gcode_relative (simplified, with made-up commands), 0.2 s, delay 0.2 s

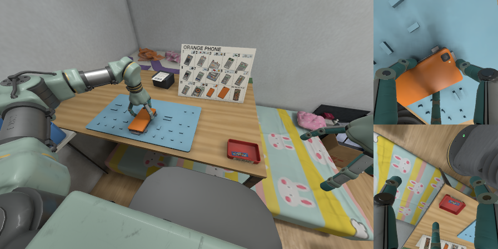R 334 -308 198, 0 0 -100, 0 100 0, 142, tips 0 -82 147, 71 41 147, -71 41 147. L 515 360 42, 5 0 -100, 100 1 5, 88, tips 0 52 147, 45 -25 146, -45 -25 147. Base. Camera 101 20 502, 64 17 -75, 26 -97 0

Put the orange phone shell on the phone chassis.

T2 G91 G1 X-0.2 Y0.0 Z-1.6 A0.0 B0.0 C0.0 S72.6
